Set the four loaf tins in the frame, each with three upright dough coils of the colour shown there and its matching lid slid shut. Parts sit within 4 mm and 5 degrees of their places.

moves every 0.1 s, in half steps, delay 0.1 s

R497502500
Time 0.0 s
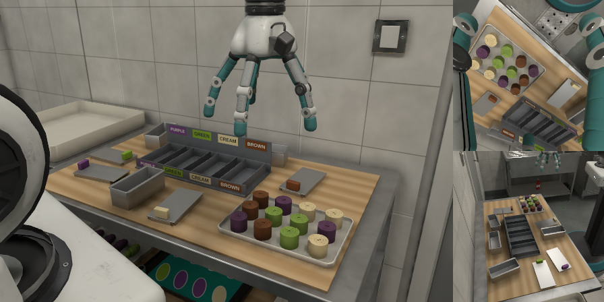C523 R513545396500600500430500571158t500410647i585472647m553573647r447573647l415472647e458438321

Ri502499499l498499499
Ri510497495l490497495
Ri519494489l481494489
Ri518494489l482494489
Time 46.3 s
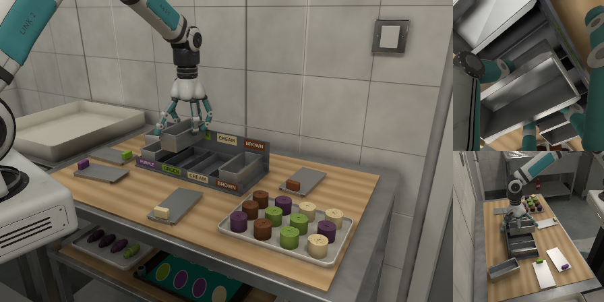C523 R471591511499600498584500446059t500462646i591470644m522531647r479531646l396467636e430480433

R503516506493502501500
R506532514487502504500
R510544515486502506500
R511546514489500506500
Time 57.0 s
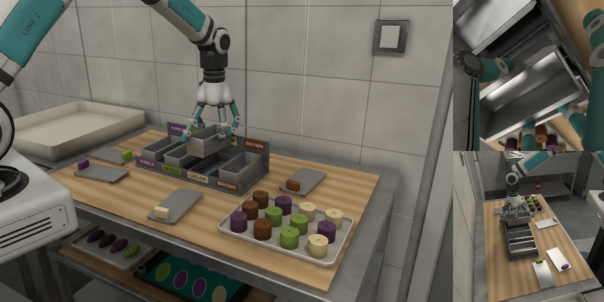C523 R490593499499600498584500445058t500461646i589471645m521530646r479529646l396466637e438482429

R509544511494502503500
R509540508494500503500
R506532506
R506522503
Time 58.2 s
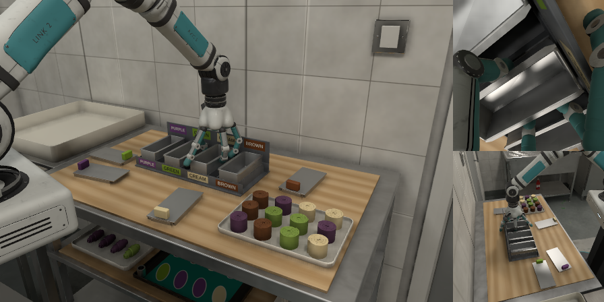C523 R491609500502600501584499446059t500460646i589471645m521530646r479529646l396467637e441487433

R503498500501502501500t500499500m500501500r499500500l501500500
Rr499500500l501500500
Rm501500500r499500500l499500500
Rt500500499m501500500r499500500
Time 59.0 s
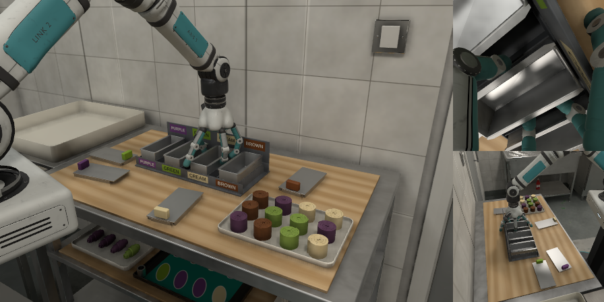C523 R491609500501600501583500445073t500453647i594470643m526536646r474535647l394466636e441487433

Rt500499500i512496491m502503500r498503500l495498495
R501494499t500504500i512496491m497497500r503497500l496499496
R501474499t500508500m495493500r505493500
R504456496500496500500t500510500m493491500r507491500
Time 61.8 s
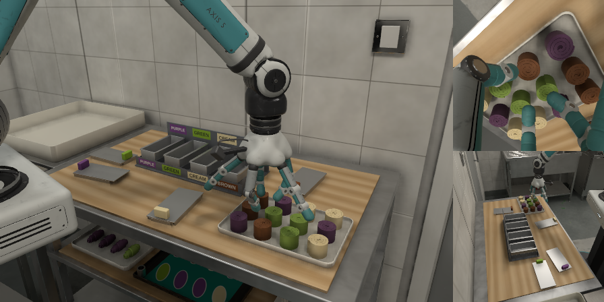C523 R516602417500600500554500584047t500468646i612464629m518526646r482525646l389464631e448471394

R504556501t500501500m499499500r500499500l498499498
R503542500t500505500m497496500r502496500
R503528500
R503516500t500505500m497496500r503497500
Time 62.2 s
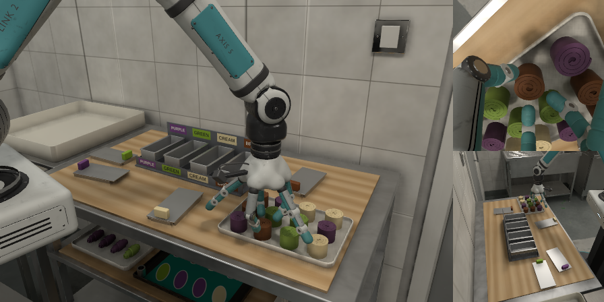C523 R516612417500600500554500584042t500471646i612464629m517524646r483523646l389464631e453475396

Rt500505500m497496500r503497500
Rm497496500r503497500
Rt500499500m501500500r501498500
Rt500504498i499500501m498497498r501498499l499500499
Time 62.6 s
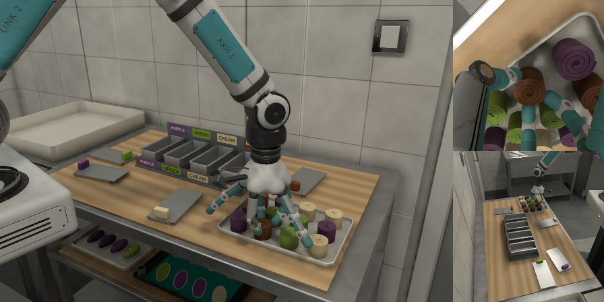C523 R516613417500600500554500584036t500474647i612464629m516521647r485520647l389464631e453475396

Rt500507497i496501504m497496497r503496498l502501502
Rt500506498i494502505r502497498l505501504
Ri494502505l505501504
R503490500i494502505l504501503
R504470499i494502505m498497499l504502503
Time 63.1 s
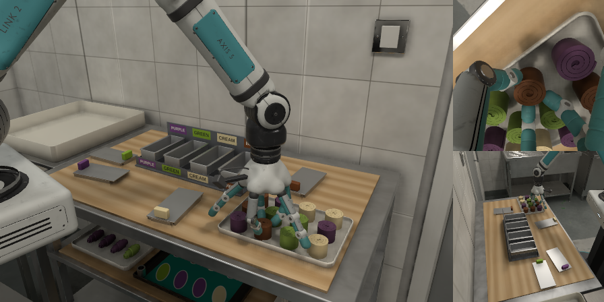C523 R516612417500600500554500584033t500475647i606466635m515520646r486520646l394465635e453475396

R503444503503500497500i494502504l505502504
R502420510507500496500i495502504l505502504
R499416533511500494500i496501503
R496430564513500493500i496501502l501500501
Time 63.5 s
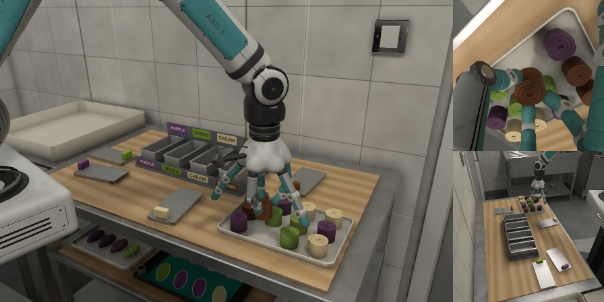C523 R516597420503600505554494584033t500476646i600468640m515520646r486520646l399467639e443468393

R494454589514500491500t500505498i499500500m497496499r503497499
R494476603517500491500i499500500l499500499
R494492609517500491500i497501502m497496498l499500499
R494498612515500490500
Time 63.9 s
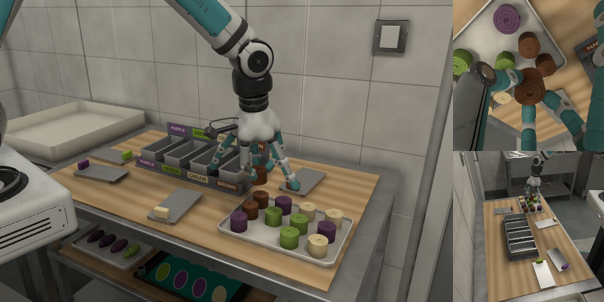C523 R515590441510598515554482582032t500476646i597468641m514520647r486520646l401468640e437466397

R493502610515500490500
R493502610517500491500
R493504610517500491500
R494506609518500490500
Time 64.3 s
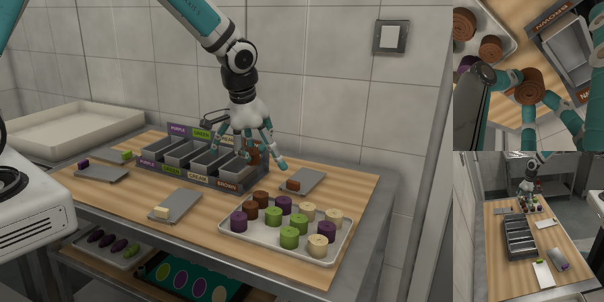C523 R513590466517595526552469580032t500476646i594469643m514520646r486519646l402468641e437468404

R494516606518500490500
R494532603517500491500
R497554581514500491500
R502576544508500494500
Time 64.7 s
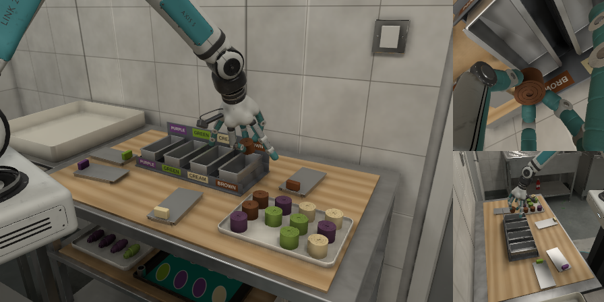C523 R511596487524590536549457575031t500477646i594469643m514520646r486519646l402468641e440473414

R506578514506500497500
R506564503
R504540499
R504518499
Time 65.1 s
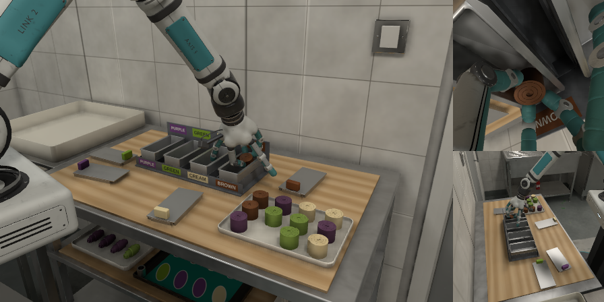C523 R512608489525589538549455574031t500477646i594469643m514520646r486519646l402468641e445479419

hold
hold
R501504499i499500500r502496498
R501508499
R501514501
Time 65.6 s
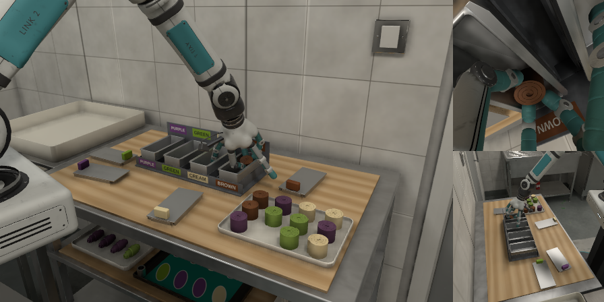C523 R512609489525589538549454574031t500477646i593469643m514519646r486519646l402468641e445479419

R501514501
R503510500
R503508497t500502499m499499499r501499499l498499499
Rt500499500m499500500r499500500l499500500
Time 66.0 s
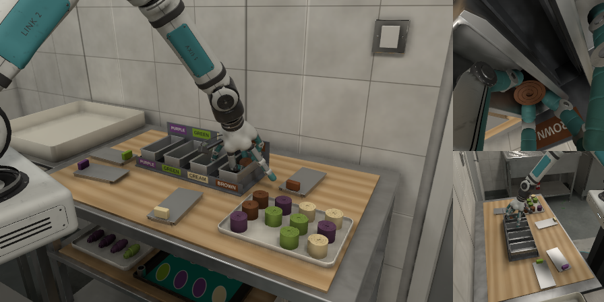C523 R512611490525589538549454574031t500477646i593469643m514519646r487519646l402468641e446480420

Rm500501500
R503504500t500499500m501501500r499501500
Rt500499500
Rt500499500i501500499m502501500r498502500l498499499
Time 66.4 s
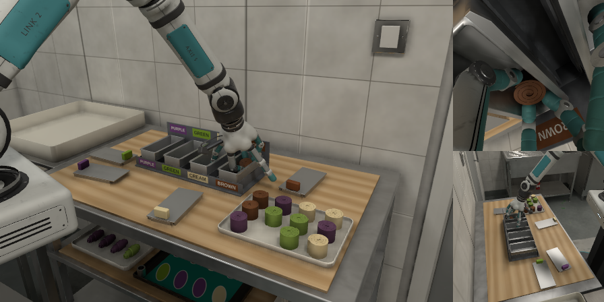C523 R512611489525589538549454574033t500475646i593469643m514521646r487520646l403469642e446480420

Rt500497499m503503500r497503500
Rt500497500r496503501
Rt500498500m504503501r496503501
Rr496503501
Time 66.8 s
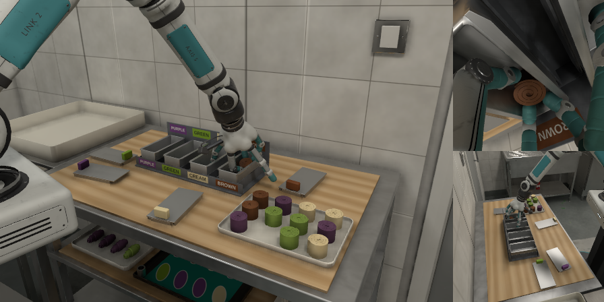C523 R512611490525589538549454574037t500472646i594469642m515522645r486521645l401468641e446480420

R504504501m504502501r495503501
R507504507
R510502510m504502501r495502502
R511498511m505502502
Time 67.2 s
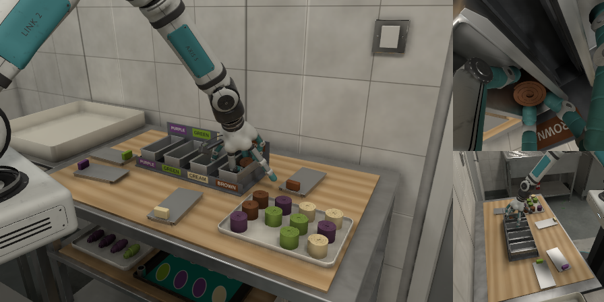C523 R512611490525589538549454574039t500472646i594469642m515523645r485523645l401468640e446480420

R509492506r495501502
R504484501
R501476496
R499472493m499500500r499500500
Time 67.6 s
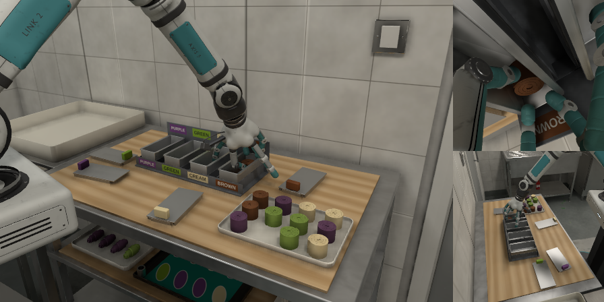C523 R513607492525589538549454574044t500472646i594469642m519524647r480524647l401468640e445479419

R494470489493498504500i506498497m498499499r502499499l495498496
R491468483485498510500i512496493r503499499l491497493
R491470480478500514500i513496491
R491474477475500517500i511497492r501500500l492497493
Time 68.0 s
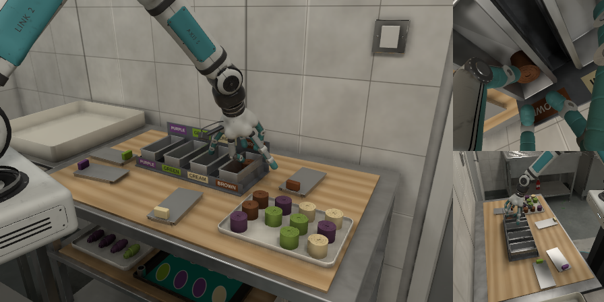C523 R511601489520593532550462578042t500471646i602467638m518524646r482523646l395466636e442476417

R493482482478500514500i508498494m499500500l494498495
Ri505498496
Ri502499498
Rl499500499
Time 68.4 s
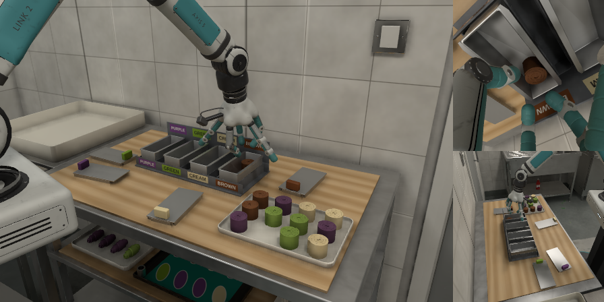C523 R509597486513597520553476582042t500471646i612463630m517524646r483523646l389464631e442476417

R503502500
R506502489499500501500t500497500m501502500r499502500l498499498
R512502467497500503500
R521502442493500504500
R526502419492500506500l499500499
